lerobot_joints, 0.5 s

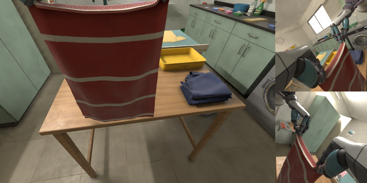R joints 148 65 -68 128 98 -63 30, 569 -118 455, 26 26 -93, 67 65 37, 0, tips 21 47 154, 31 63 155, 4 59 153. L joints 134 63 -52 128 96 -69 28, 568 123 453, 26 -26 -93, -65 66 -37, 0, tips 18 -44 153, 30 -61 155, 7 -63 155. Torso joints 289. Base. Head -10 42. Camera 258 -14 465, 73 -13 -67, -17 -99 0
{"right_j1.pos": 147.5, "right_j2.pos": 65.2, "right_j3.pos": -68.1, "right_j4.pos": 128.3, "right_j5.pos": 98.2, "right_j6.pos": -62.6, "right_j7.pos": 29.9, "right_grip.pos": 0, "right_thumb_x.pos": 21.1, "right_thumb_y.pos": 46.9, "right_thumb_z.pos": 153.9, "right_index_x.pos": 30.9, "right_index_y.pos": 62.9, "right_index_z.pos": 155.1, "right_middle_x.pos": 3.8, "right_middle_y.pos": 58.8, "right_middle_z.pos": 153.5, "left_j1.pos": 133.9, "left_j2.pos": 62.9, "left_j3.pos": -52.4, "left_j4.pos": 128.2, "left_j5.pos": 96.4, "left_j6.pos": -68.6, "left_j7.pos": 28.2, "left_grip.pos": 0, "left_thumb_x.pos": 18.4, "left_thumb_y.pos": -44.3, "left_thumb_z.pos": 153.4, "left_index_x.pos": 30.4, "left_index_y.pos": -61.3, "left_index_z.pos": 154.5, "left_middle_x.pos": 6.7, "left_middle_y.pos": -63.0, "left_middle_z.pos": 155.3, "t1.pos": 288.8, "forward.pos": 0.0, "left.pos": 0.0, "turn_left.pos": 0.0, "pan.pos": -9.9, "tilt.pos": 41.9}

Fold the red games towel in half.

{"right_j1.pos": 148.3, "right_j2.pos": 65.1, "right_j3.pos": -67.3, "right_j4.pos": 130.2, "right_j5.pos": 98.4, "right_j6.pos": -63.8, "right_j7.pos": 32.0, "right_grip.pos": 0, "right_thumb_x.pos": 26.2, "right_thumb_y.pos": 86.1, "right_thumb_z.pos": 135.8, "right_index_x.pos": 27.8, "right_index_y.pos": 36.4, "right_index_z.pos": 142.4, "right_middle_x.pos": 6.6, "right_middle_y.pos": 48.4, "right_middle_z.pos": 147.5, "left_j1.pos": 134.1, "left_j2.pos": 64.6, "left_j3.pos": -51.1, "left_j4.pos": 130.2, "left_j5.pos": 97.8, "left_j6.pos": -68.8, "left_j7.pos": 28.9, "left_grip.pos": 0, "left_thumb_x.pos": 26.0, "left_thumb_y.pos": -83.0, "left_thumb_z.pos": 136.2, "left_index_x.pos": 28.1, "left_index_y.pos": -36.7, "left_index_z.pos": 141.8, "left_middle_x.pos": 6.9, "left_middle_y.pos": -49.5, "left_middle_z.pos": 147.6, "t1.pos": 288.8, "forward.pos": 0.0, "left.pos": 0.0, "turn_left.pos": 0.0, "pan.pos": -10.0, "tilt.pos": 41.9}
